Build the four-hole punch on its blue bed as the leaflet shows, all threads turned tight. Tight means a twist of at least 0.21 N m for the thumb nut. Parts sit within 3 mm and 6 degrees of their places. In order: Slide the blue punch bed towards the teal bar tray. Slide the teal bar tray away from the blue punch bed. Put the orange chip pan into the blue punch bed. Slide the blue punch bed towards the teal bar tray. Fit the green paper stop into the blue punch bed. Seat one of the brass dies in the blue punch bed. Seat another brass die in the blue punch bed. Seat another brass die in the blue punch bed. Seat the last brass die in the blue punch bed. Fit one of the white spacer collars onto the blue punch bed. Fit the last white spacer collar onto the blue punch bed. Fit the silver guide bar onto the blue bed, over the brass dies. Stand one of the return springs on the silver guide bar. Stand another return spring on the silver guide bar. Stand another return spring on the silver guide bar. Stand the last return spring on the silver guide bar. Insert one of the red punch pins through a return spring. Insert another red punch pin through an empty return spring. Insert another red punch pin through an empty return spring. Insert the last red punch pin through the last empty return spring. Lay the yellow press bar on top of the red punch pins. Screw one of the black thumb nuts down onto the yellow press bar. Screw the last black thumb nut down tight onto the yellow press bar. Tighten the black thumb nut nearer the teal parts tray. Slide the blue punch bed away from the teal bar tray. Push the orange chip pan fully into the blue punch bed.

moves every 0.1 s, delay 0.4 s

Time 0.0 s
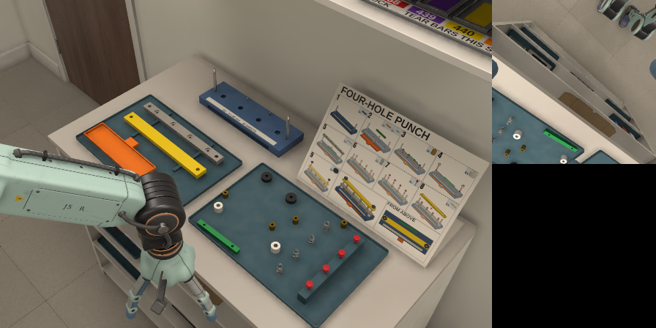C547 R475717373500600501415499553142t500418647i571541647m429541647e403613348

hold
R500501500
Re503495501
R500501500e507489502
Re509484503
Re511482503
Re512482503
Re512482503
R500500500e510485502
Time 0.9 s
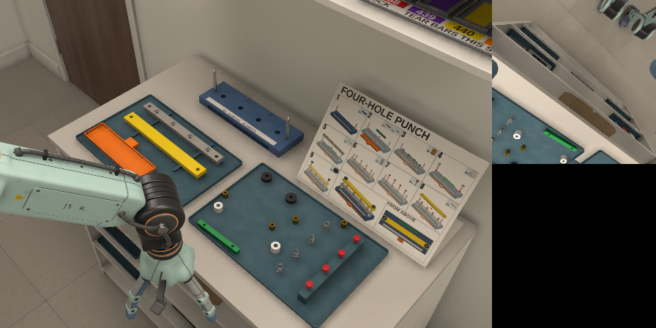C547 R475717373500600501415499553142t500418647i571541647m429541647e406609348

R500500500e507490502
Re503495501
hold
hold
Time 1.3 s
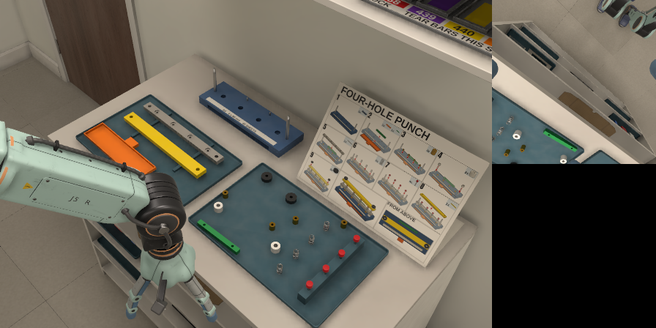C547 R475717373500600501415499553142t500418647i571541647m429541647e409603349

hold
hold
hold
B501501500
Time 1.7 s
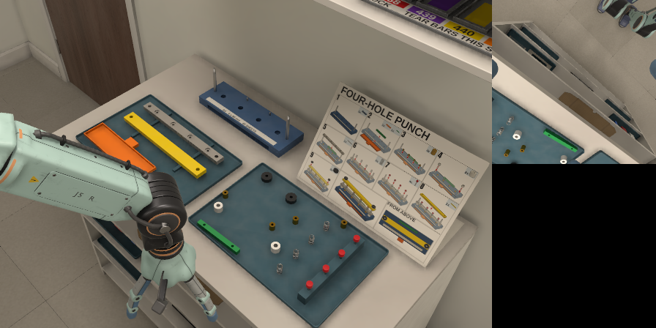C547 R475717373500600500415499553142t500418647i571541647m429541647e412600350

B503504498
B507508496
B510513494
B513517492
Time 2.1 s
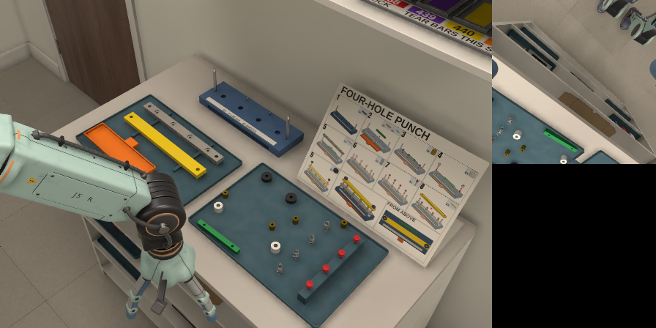C547 R475717373500600501415499553142t500418647i571541647m429541647e411600350

B517521490
B520525489
B522528488
B524530486
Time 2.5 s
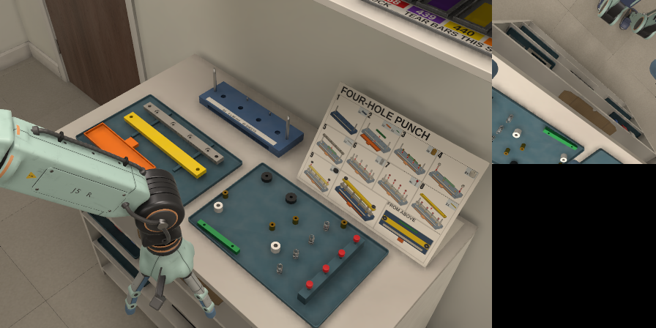C547 R474717377500600501416499554142t500418647i571541647m429541647e409600356

B526532485
B527534484
B528536483
B529536483
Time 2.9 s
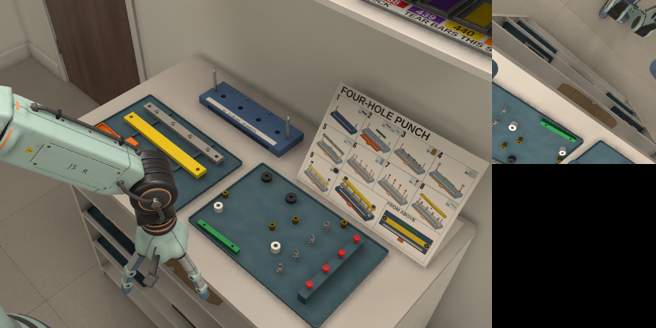C547 R471717387500600501417499556142t500418647i571541647m429541647e406600366

B529536484
B529536484
B528535484
B528534484
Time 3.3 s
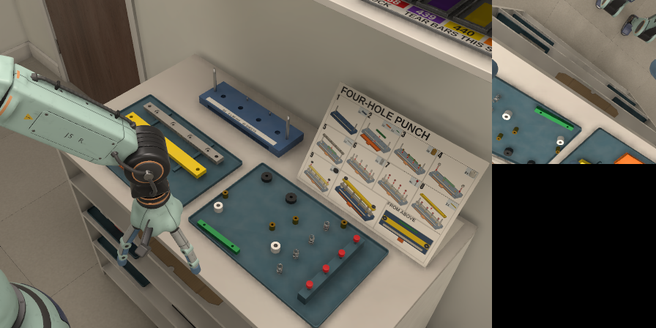C547 R466717403500600501421499561142t500418647i571541647m429541647e400600389

B526532485
B524530486
B522528487
B519525488
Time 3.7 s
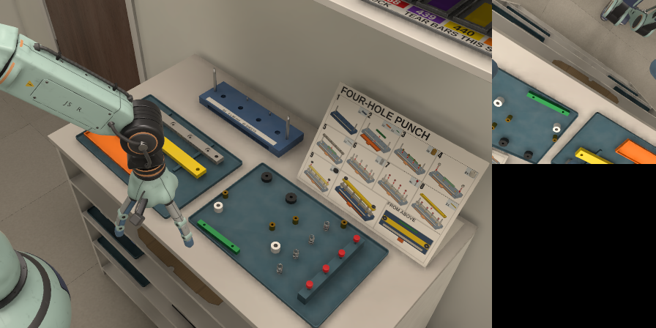C547 R463717417500600501423499564142t500418647i571541647m429541647e397600403

B516521490
B513516493
B510512495
B507508496
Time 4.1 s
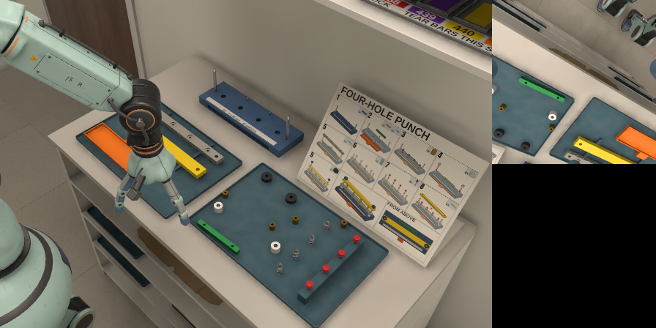C547 R461717430500600501426499568142t500418647i571541647m429541647e394600419

B503504498
hold
hold
hold
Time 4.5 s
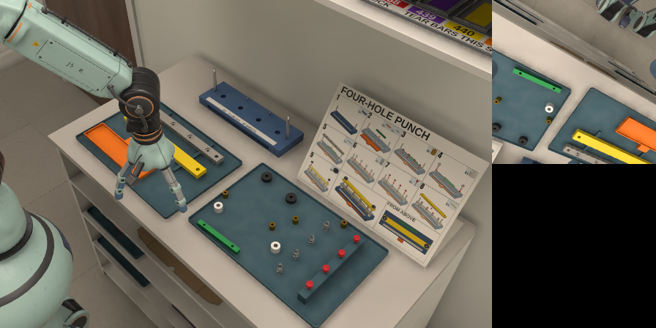C547 R460717438500600501428500569142t500418647i571541647m429541647e392600428

hold
R504503512t500502500i498499500m502499500
R509506523t500512500i490494500m510494500
R514510534i490494500m510494500
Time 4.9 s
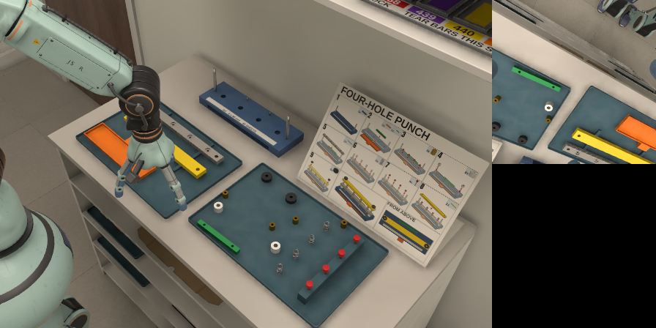C547 R460717439500600501428499570142t500418647i571541647m429541647e392600429

R517513542500501500500t500510499i491495499m509495499
R519514547501506500500t500506499i491495499m509495499
R519515548502512501500t500505500i490495500m510495500
R519515548503515501500t500505500i489494500m511494500
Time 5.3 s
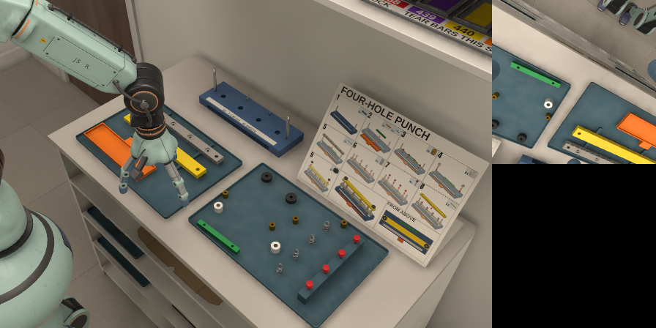C547 R462718444500600500428500570138t500423647i567538647m433538647e395601431

R519515547503516501500t500507500i489494500m511494500
R519515547503517501500t500508500i490494500m510494500
R519515548503517500500t500509500i496497500m504497500
R519514546503517500500t500509500i496497500m504497500
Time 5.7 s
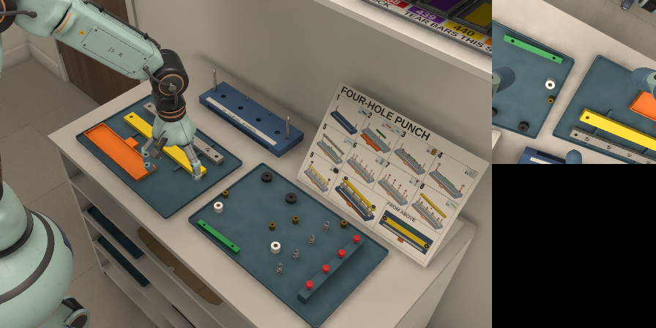C547 R470725466498600501437498578108t500435646i552530647m448530647e411608442

R519514547504518500500t500509500
R519515547504518500500t500498500i497498500m503498500
R519515547504518500500t500507500i486492498m514492498
R519515546504518500500t500503500i496498500m504498500
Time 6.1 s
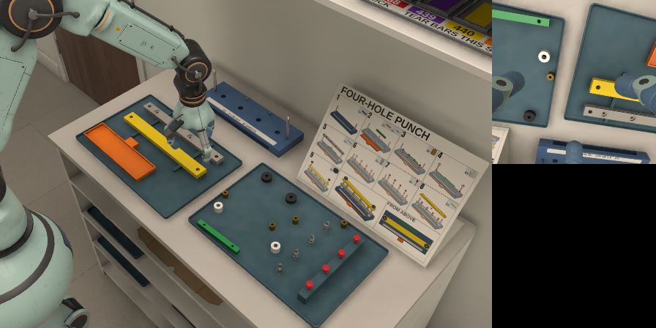C547 R477731485497600504456495590087t500444646i542525647m458525647e419614450

R518515545504518500500t500512499i491495498m509495498
R517514543503519499500t500501500i507504501m493504501
R516514541503519499500
R516514538504518499500
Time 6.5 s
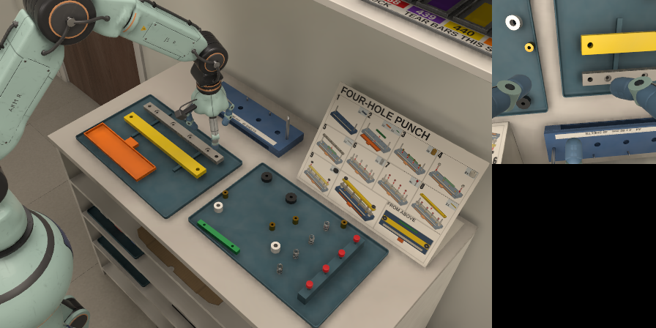C547 R486738508498600509485491598068t500452647i534519646m466519646e429628463

R515513536504518499500
R514512534504519498500
R513512533504519498500
R513511532503518498500
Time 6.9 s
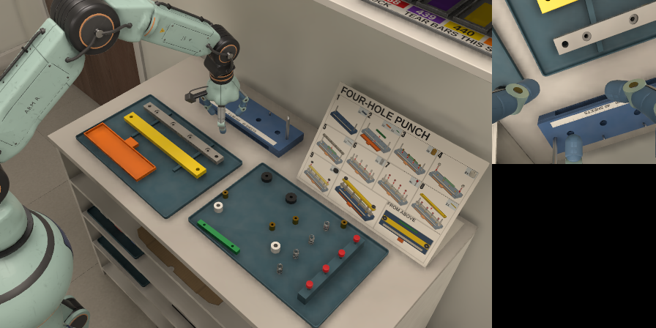C547 R493744525501599512510488599070t500456646i537521646m463521647e433638470

R513510530503518498500
R511509528503519498500
R510508525503518498500
R510509524503516498500
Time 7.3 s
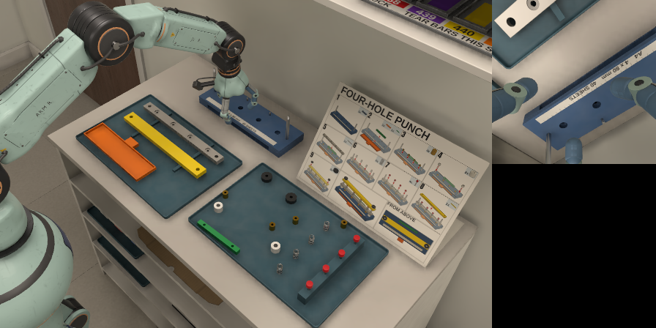C547 R499750542507598516539483590075t500454647i540523647m460523647e437654480

R510511523502514498500
R506515516501507498500
R503516509501502499500
R502510503
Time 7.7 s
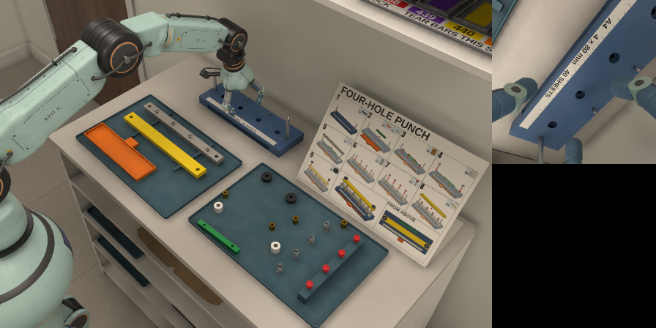C547 R504754553512598516560479577075t500454647i540523647m460523647e438663485

hold
R500501500
R500501500
hold
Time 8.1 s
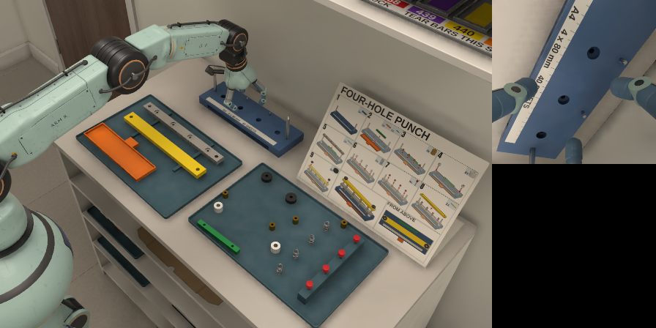C547 R506760560516597516569477569075t500454647i540523647m460523647e438677489

hold
R499508500
R497516500499500501500
R496523500499499501500
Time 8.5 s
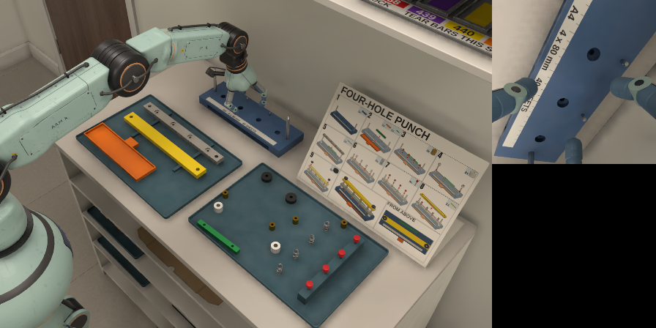C547 R507761561516597517569477569075t500454647i540523647m460523647e438678489

R496527500499499501500
R497524500
R498517500
R499509500
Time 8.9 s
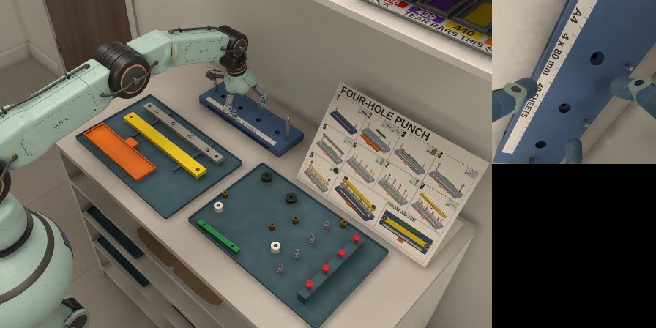C547 R506766561516598516569478569075t500454647i540523647m460523647e439682490

hold
hold
hold
hold
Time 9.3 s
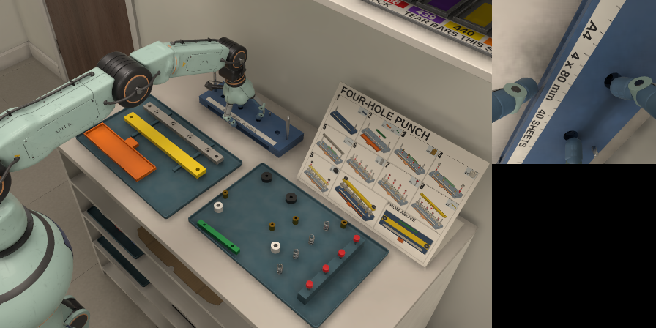C547 R504775560515598515569479570075t500454647i540523647m460523647e439688490

R500501500
R500502500499500500500
R497502500498500501500
R493502500498500502500
R488503500497500503500
R485503500497500504500
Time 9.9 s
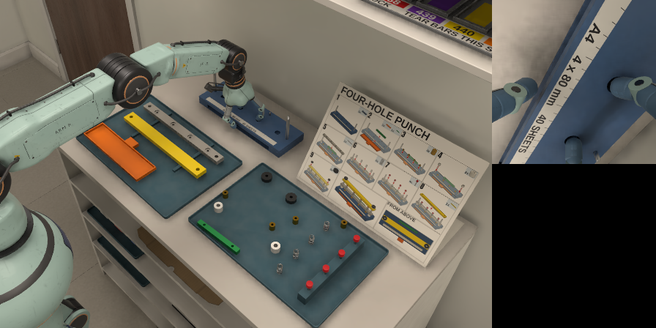C547 R505775560515598515569479570075t500454647i540523647m460523647e439689491

R482503500496499504500i505498500
R480504500495499504500i507498501m505495500
R480505500495500505500i511494501m507491499
R481505499496499505500i515490502m511488499
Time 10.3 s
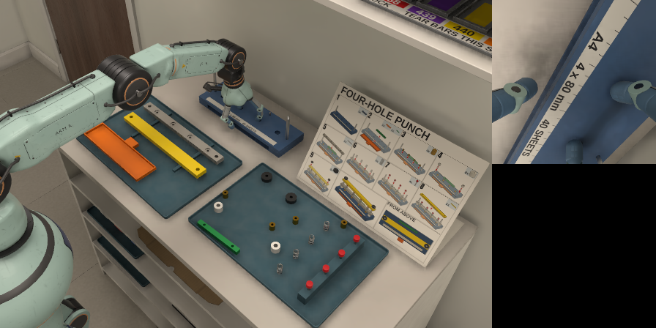C547 R503775560513598512569482570076t500454647i535526646m458525647e438689491

R484505499i518487502m515485499
Ri521485503m517480499
Ri522483503m518478498
R490506500i524482502m520476497
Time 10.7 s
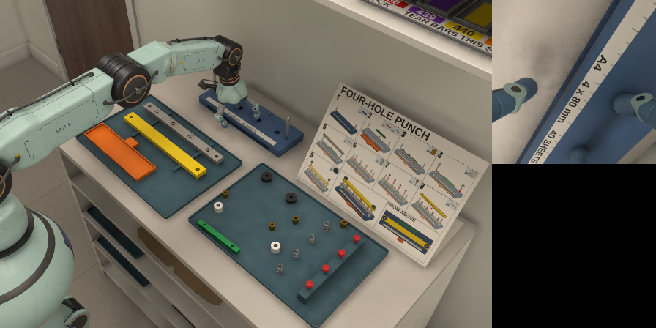C547 R497775560508599507571489570085t500454647i527536644m451536646e436689493

Ri524482502m522477497
Ri525482501m522476496
Ri525483501m522476495
Ri525483500m521476494
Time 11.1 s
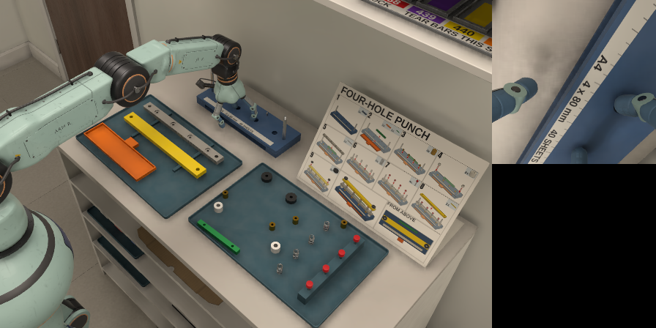C547 R496775560507599507571490570084t500454647i529535644m452534646e436688493

Ri525484500m520476494
Ri524484500m520476494
Ri525484499
Ri525484499
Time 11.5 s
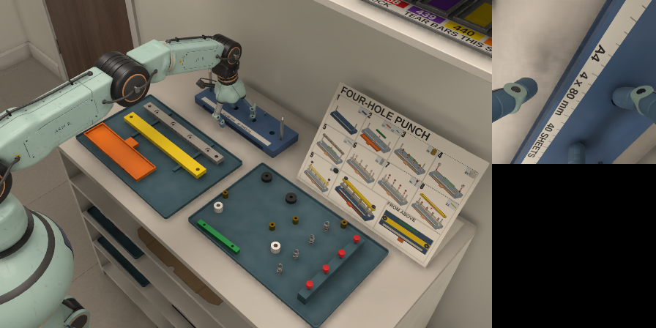C547 R496774560508599508571489570079t500454647i534529645m457528647e436688493

hold
hold
Rm514483494
Rm512485494
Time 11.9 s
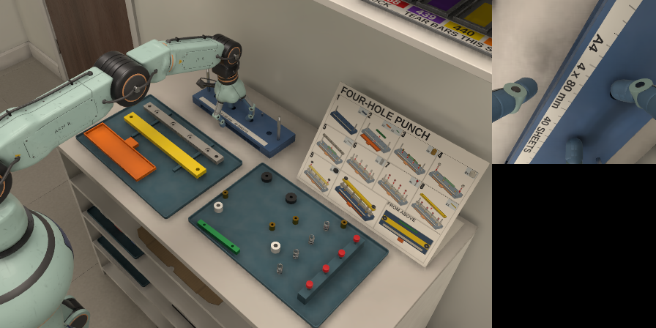C547 R496774560507599508571489570074t500454647i539524646m461522647e436688492

Ri520490498m511486495
Rm510487496
Rm509489497
Ri519491499m508489497
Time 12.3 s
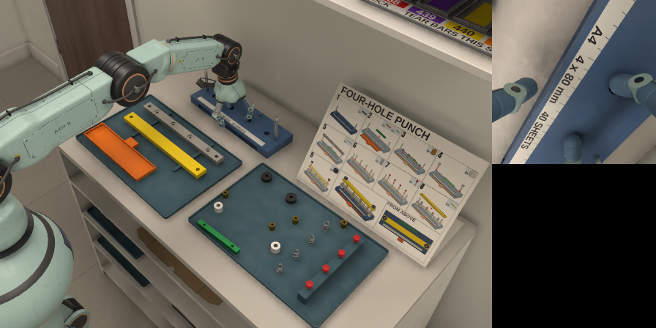C547 R496774560507599508571489570072t500454647i542520647m464519646e436688492

Ri518491499m507490497
Ri518492499m506491498
Rm505492498
Ri517493500m504493499
R492507500i517494500m503494499
R495505500i516494500m502495499
R497499499i516495500m502495499
R496490500m500497499
R492482500t500492500i522500498m492501500
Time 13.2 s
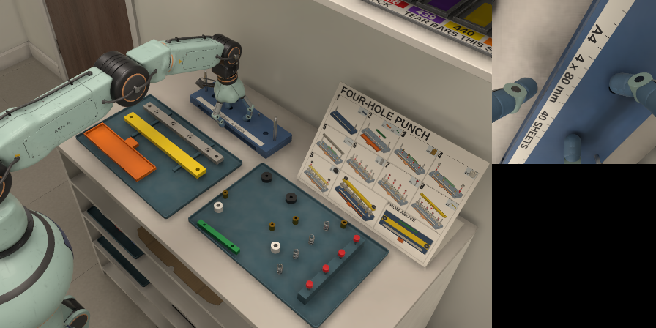C547 R496774560507599508571490570072t500454647i542520646m465518646e436688492

R485482498498499500500t500485500i512510498m483512501
R476489495498500502500i498513500m484514501
R463494494498500503500i492510500
R455497492497500503500m495505500
